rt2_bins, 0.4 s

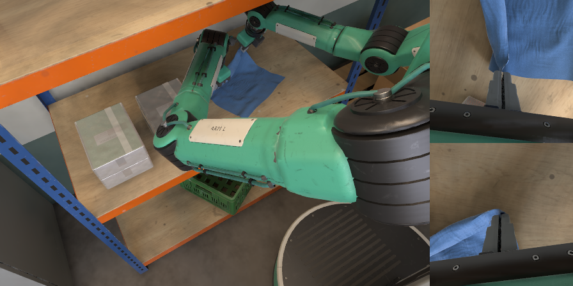R 811 -40 679, 45 1 -89, 23 -97 10, 2. L 711 150 668, 22 -3 -97, -96 -21 -21, 1. Camera 5 480 1412, 54 -23 -81, -49 -87 -7

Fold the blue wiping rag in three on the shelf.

0 127 129 126 127 127 131 255 153 148 133 130 119 134 255
